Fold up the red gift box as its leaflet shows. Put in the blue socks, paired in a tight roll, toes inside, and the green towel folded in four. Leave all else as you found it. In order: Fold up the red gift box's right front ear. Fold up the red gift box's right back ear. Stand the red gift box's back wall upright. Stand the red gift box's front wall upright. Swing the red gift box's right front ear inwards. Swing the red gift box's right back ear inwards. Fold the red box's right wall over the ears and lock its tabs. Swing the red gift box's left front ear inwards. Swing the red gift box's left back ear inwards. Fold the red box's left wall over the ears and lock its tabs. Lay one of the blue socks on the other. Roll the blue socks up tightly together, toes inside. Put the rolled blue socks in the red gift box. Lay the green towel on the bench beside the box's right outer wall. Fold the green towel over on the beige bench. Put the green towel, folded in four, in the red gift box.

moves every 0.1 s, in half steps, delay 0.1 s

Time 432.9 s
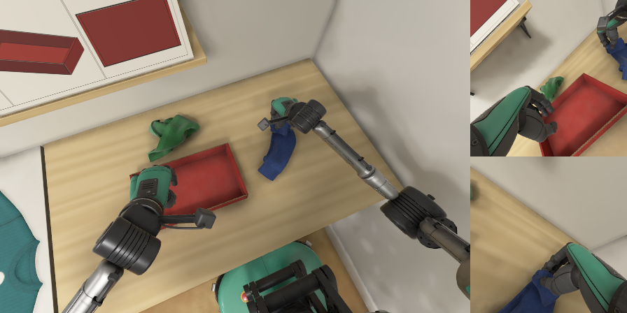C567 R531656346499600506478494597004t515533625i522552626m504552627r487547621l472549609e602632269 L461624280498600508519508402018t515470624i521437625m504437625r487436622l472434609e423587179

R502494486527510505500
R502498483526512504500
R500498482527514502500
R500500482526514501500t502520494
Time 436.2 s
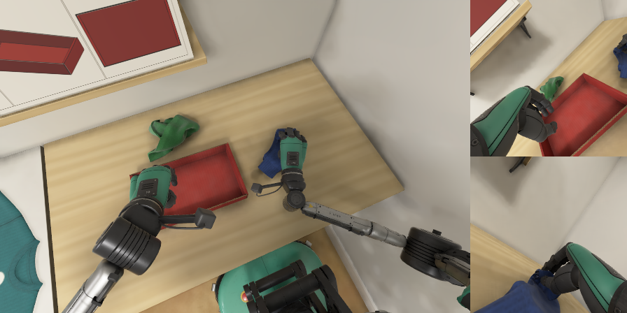C567 R536657333503559580502420559003t515535625i522552626m504553628r487547621l472549609e614642247 L461624280498600508519508402018t515470624i521437625m504437625r487436622l472434609e423587179

R498504487
R498502493497500500500
hold
hold
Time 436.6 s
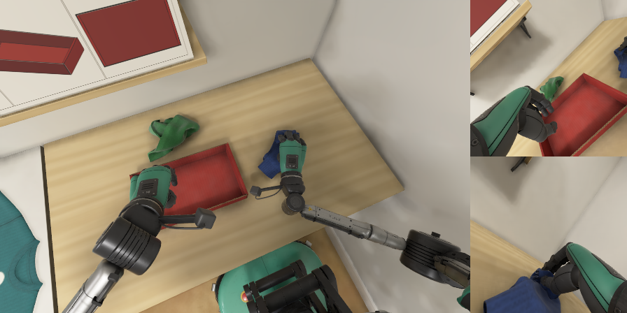C567 R535658331503562579502421562003t515535625i522552626m504553628r487547621l472549609e613643246 L461624280498600508519508402018t515470624i521437625m504437625r487436622l472434609e423587179

hold
R500500497500502500500
R500500494
R499500492500502500500
R499498489500504500500
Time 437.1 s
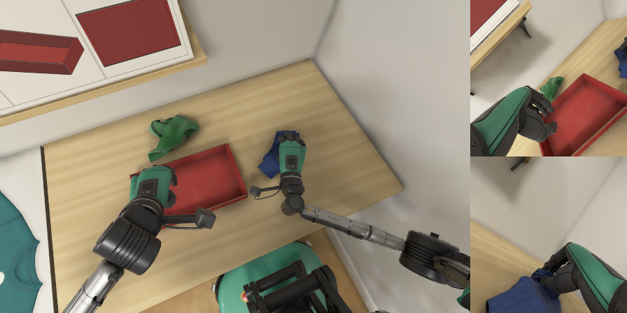C567 R535658331504562579503421562003t515535625i522552626m504553628r487547621l472549609e613643246 L461624280498600508519508402018t515470624i521437625m504437625r487436622l472434609e423587179

R499500489
R499500489500504500500
R499500489
R499500489500504500500
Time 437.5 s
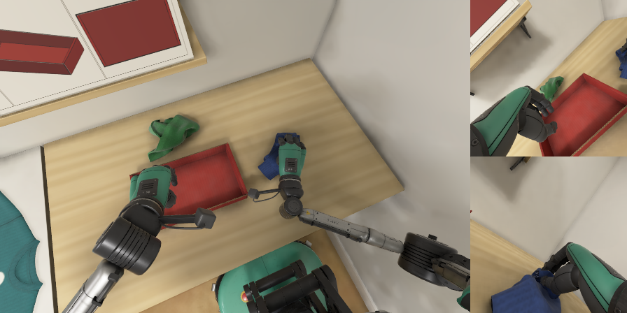C567 R535658328506562578504421562003t515535625i522552626m504553628r487547621l472549609e612644244 L461624280498600508519508402018t515470624i521437625m504437625r487436622l472434609e423587179

R498500490
R499500492
R501500496500502500500
hold
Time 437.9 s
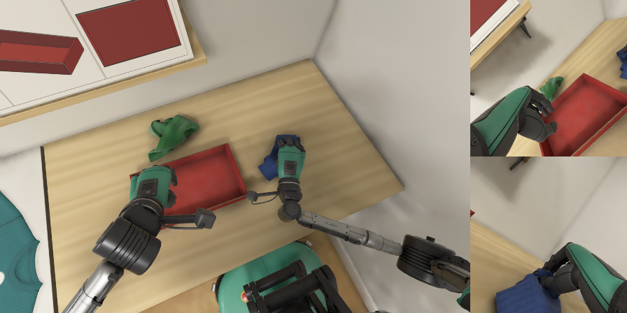C567 R535658326507562578505422562003t514535625i522552626m504553628r487547621l472549609e611644243 L461624280498600508519508402018t515470624i521437625m504437625r487436622l472434609e423587179

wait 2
Rt502517495i498491497m501493496r500501500l500502500
Rt501509497i498499499m500500497r500507501l499506500
Rt501499499i499508500m500507498r500510500l499516501
Rt501496499i499506498m500509498r500513500l500512500
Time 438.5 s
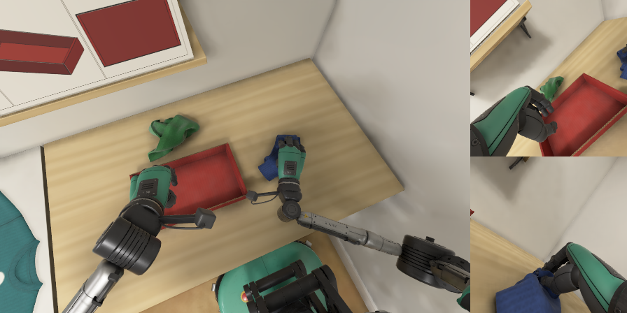C567 R535658327507562578506422562004t514535625i522553626m504554627r487549622l472551609e611644243 L461624280498600508519508402018t515470624i521437625m504437625r487436622l472434609e423587179

Rt501495499i500511498m501508498r500511500
Rt500495500i500509498m500505499l501504499
Rt500498500i500505500m500501500
Ri500500501
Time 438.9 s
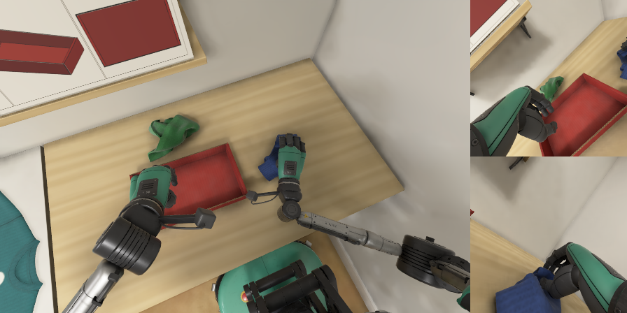C567 R535658327507562578506422562019t515530624i521564625m504564625r487563622l472563609e611644243 L461624280498600508519508402018t515470624i521437625m504437625r487436622l472434609e423587179

Rt500506499i500500501m500501500r500497500l500498500
Rt501511497i500497499m500499499
Rt501515496i500495498m500497499
hold
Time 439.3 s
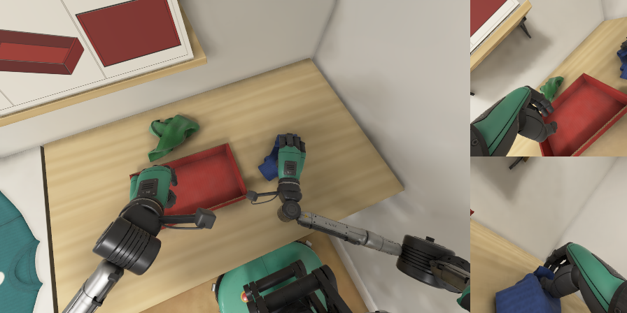C567 R535658327507562578506422562015t515534623i521564625m504564625r487562622l472563609e611644243 L461624280498600508519508402018t515470624i521437625m504437625r487436622l472434609e423587179

R500498497
R499498492t500504499r500499500l500499500
R498498485t500501500i500499500m500499500
R497498479497500500500t500499500r500499500
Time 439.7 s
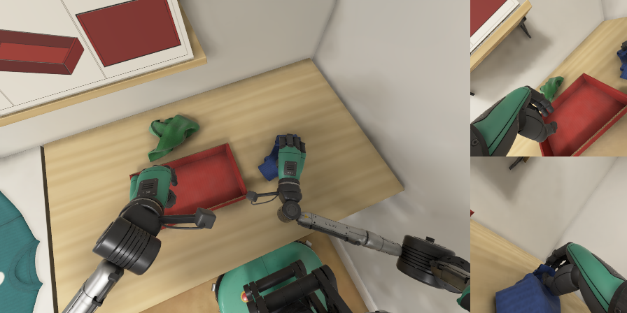C567 R535658326507562578506422562006t516541622i521562624m504562624r487561622l472562609e611644243 L461624280498600508519508402018t515470624i521437625m504437625r487436622l472434609e423587179

R498494475t500498501i500500501m500500501r500499500
R500492473494500500500t500497501i500501500
R500492473492500501500i500501500l500499500
R497490476490500502500t500498501r500499500e504500495
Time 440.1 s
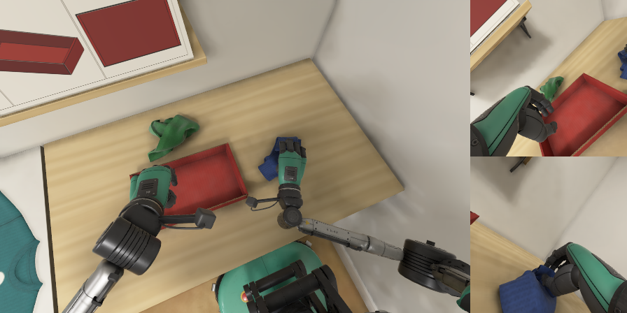C567 R535657321507564577506423563010t516538623i521563625m504563625r487560622l472562609e612645240 L461624280498600508519508402018t515470624i521437625m504437625r487436622l472434609e423587179

R497486482487500502500
R499484492483502501500
R501482498477504502500t500499500
R502478501476506503500
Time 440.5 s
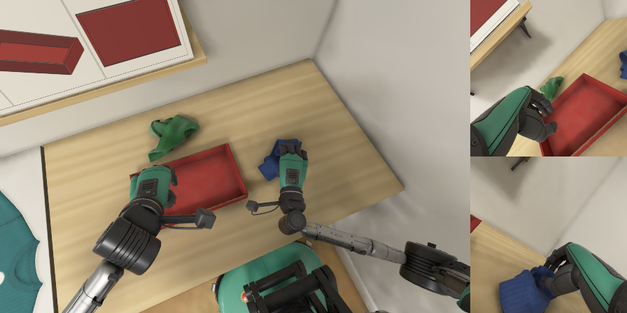C567 R534655317506570571507429570012t515535624i521563625m504562625r487559622l472561609e612645239 L461624280498600508519509402018t515470624i521437625m504437625r487436622l472434609e423587179

R502476501475506505500
R503474503475504505500
R505472504473504503500i500501501
R508468507475506502500t500496501i500500501m500501500r500505500l501505500
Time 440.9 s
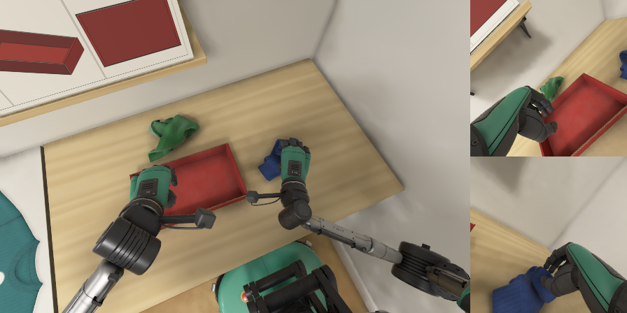C567 R535651317507582557511442581013t515535624i521563625m504562625r487559622l472561609e608646239 L461624280498600508519508402018t515470624i521437625m504437625r487436622l472434609e423587179

R506470505479506503500
R505476504485504502500
R503484503489502501500t500498500
R502494501494500500500
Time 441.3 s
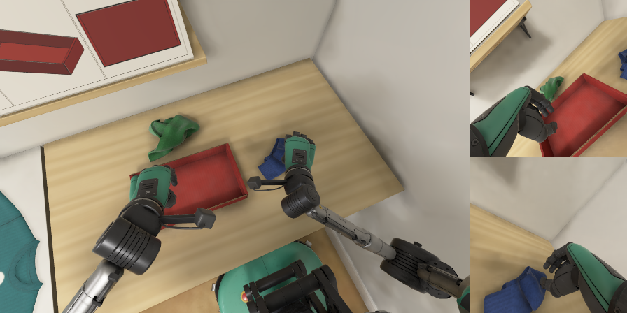C567 R536646317507590544514455588017t515531625i521563626m504563625r487563622l473565609e602646241 L461624280498600508519508402018t515470624i521437625m504437625r487436622l472434609e423587179

hold
R503500500
hold
R502500501497502500500t500495500i500505500m500505500r500505500l500505500
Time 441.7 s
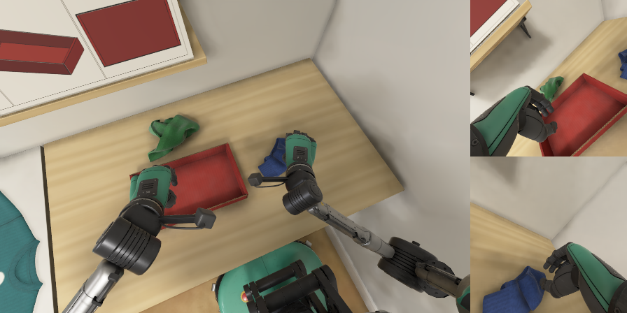C567 R536645318507591542514458589018t515530625i521563626m504563626r487564622l473566609e601646241 L461624280498600508519508402018t515470624i521437625m504437625r487436622l472434609e423587179

R499500502493508502500t500490500i500510500m500511500r500510500l500511500
R499500504488512505500t500488500i500512500m500512500r501510500l500512500
R498500506483518507500r500508500e463496512
R498500506479520506500
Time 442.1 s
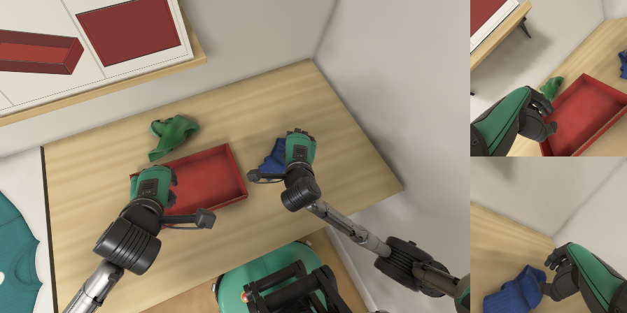C567 R536645318507593537519462591036t515522625i521572626m504573626r487572622l473575609e598646242 L461624280498600508519508402018t515470624i521437625m504437625r487436622l472434609e423587179

R498502506478520507500
R499506504478520507500
R499506504478520507500
R499506504478520507500
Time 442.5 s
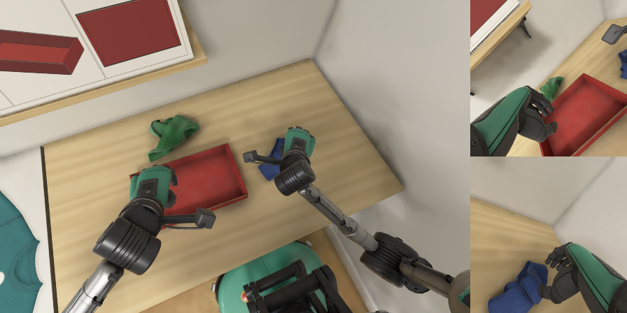C567 R536646319506597522533477591044t515517625i521576626m504576626r487576622l473579609e589645244 L461624280498600508519509402018t515470624i521437625m504437625r487436622l472434609e423587179

R499508504479520508500e466488515
R500512503478520510500e479488524
R502514504479520511500e491488529
R503518505478518513500e495488527
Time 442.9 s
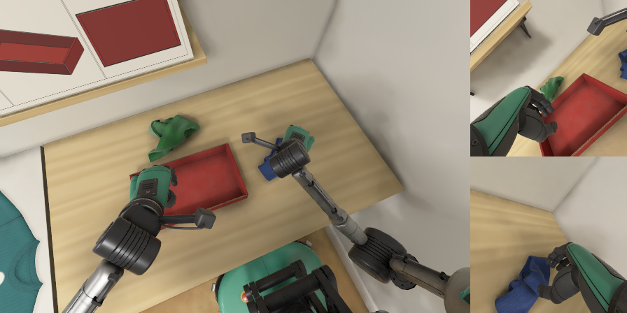C567 R536649319502600506547494588044t515517625i521576626m504576626r487576622l473579609e582643247 L461624280498600508519509402018t515470624i521437625m504437625r487436622l472434609e423587179

R502524504478518513500e494490519
R500524503482516511500
R499520502486512509500
R499510502492508506500
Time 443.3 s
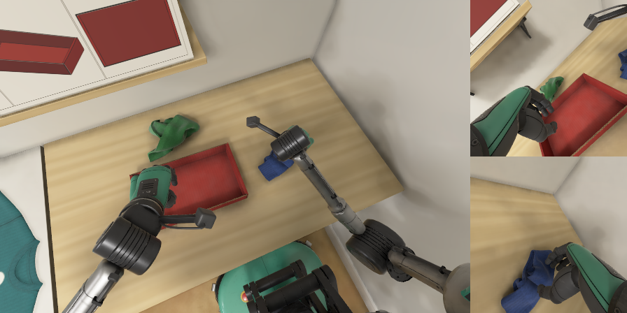C567 R536653319494599491557511581044t515517625i521576626m504576626r487576622l473579609e581641251 L461624280498600508519509402018t515470624i521437625m504437625r487436622l472434609e423587179

R500504500
hold
hold
hold
R502502501
